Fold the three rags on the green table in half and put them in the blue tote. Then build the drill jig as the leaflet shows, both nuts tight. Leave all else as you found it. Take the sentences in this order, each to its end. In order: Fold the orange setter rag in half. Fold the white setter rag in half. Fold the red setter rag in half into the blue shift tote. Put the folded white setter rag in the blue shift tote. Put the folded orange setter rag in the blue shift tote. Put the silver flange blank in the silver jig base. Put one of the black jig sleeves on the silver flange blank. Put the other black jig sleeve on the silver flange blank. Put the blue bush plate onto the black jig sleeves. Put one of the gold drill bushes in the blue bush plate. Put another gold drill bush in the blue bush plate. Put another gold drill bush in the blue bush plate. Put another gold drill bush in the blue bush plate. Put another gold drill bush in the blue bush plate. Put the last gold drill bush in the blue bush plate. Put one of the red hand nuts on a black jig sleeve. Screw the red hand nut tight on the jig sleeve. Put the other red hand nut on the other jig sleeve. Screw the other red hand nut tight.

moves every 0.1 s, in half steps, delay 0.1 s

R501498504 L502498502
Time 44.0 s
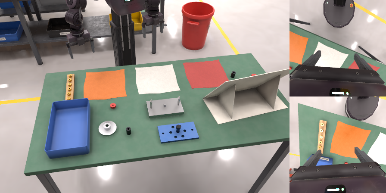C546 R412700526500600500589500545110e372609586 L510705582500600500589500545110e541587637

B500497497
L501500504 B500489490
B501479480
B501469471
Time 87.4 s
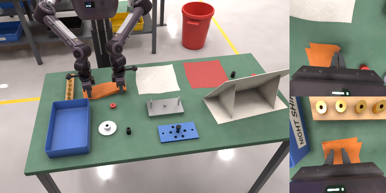C546 R416754500500600501476499597024e369648547 L462751505499600500514500401002e494647565

R500502488498492500500
R500502490498492500500
R500502492500494500500
R501502496500496500500
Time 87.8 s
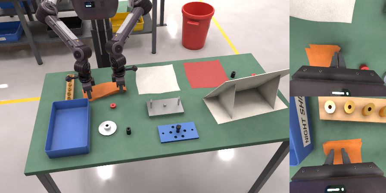C546 R416754497500600500470500595024e371649548 L462751505499600500514500401002e494647565

R500502498
hold
hold
hold
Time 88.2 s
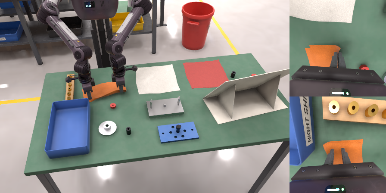C546 R416754496500600501468499595024e373649548 L462751505499600500514500401002e494647565

R500498502 L502500502500500498524
R500496502
R500494502e502514498
R500492502 L500498502
R497492504 L500496502
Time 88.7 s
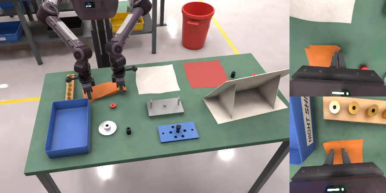C546 R416753496500600500468500595024e372650548 L462751505500600500514500401005e493647565

R497488505500500500503 L500492502500500500523
R497476505500500500503 L500486500
R499462506500500500510 L500478498500500500514
R498452512500502500500 L499464504
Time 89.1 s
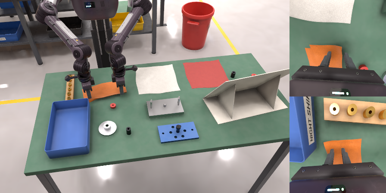C546 R416750496500600500468499595024e370648547 L462750504500600500514500401042e493646565

R494450521500508500518 L499452514
R489452533500514500500 L496450528
R489460543500516500508 L494454540
R490468549500516500500 L494462548
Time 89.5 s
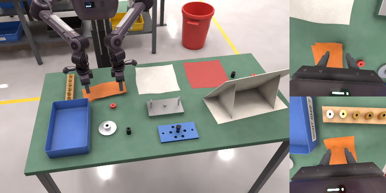C546 R415740500500600500474500596044e364642548 L462741507500600500514500401054e497640566

R489474553500514500503 L495472554
R488482557500510500500 L494482558
R490488557500508500500 L493486556e522484513
R492494551 L494492550
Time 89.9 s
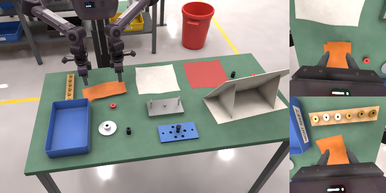C546 R412734511500600500484500599055e353638549 L460734518500600500514500401054e505636570

R491496543 L494494542
R493498533 L496498532
R497498524 L498498522
R499500514e502494500 L499500514
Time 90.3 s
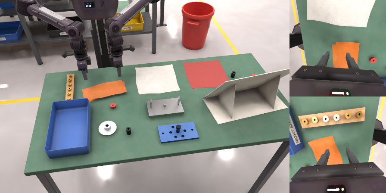C546 R411733520500600499486501599055e348638550 L459733526500600500514500401054e509634572

hold
hold
L500498502
hold
hold
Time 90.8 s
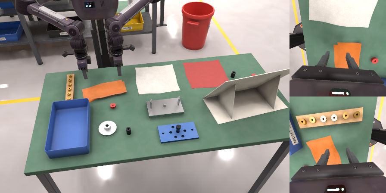C546 R411733522500600500486500599055e347637550 L459733528500600500514500401054e510634573

L498498502
hold
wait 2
B500502500
B500509500
